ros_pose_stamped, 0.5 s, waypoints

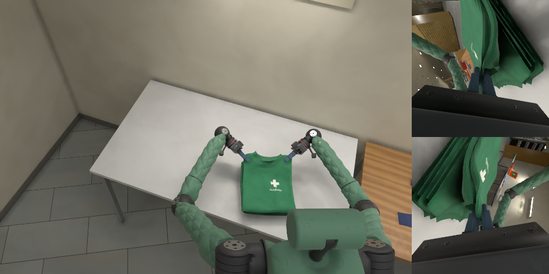R 792 -145 964, -52 76 -38, -59 0 81, 8. L 791 79 964, -58 -69 -42, 58 0 -81, 7. Base. Camera -280 377 2609, 60 -3 -80, -2 -100 2
right_pose: {position: {x: 0.7919, y: -0.1447, z: 0.9640}, orientation: {x: 0.436, y: -0.707, z: -0.556, w: 0.027}}
right_gripper: {position: 0.0077}
left_pose: {position: {x: 0.7908, y: 0.0789, z: 0.9645}, orientation: {x: -0.462, y: -0.706, z: 0.533, w: 0.064}}
left_gripper: {position: 0.0068}
base: {forward: 0.0000, left: 0.0000, turn_left: 0.000}

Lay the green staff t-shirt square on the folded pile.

right_pose: {position: {x: 0.7996, y: -0.1441, z: 0.9374}, orientation: {x: 0.411, y: -0.710, z: -0.570, w: 0.049}}
right_gripper: {position: 0.0071}
left_pose: {position: {x: 0.7991, y: 0.0789, z: 0.9377}, orientation: {x: -0.443, y: -0.703, z: 0.549, w: 0.089}}
left_gripper: {position: 0.0049}
base: {forward: 0.0000, left: 0.0001, turn_left: 0.000}
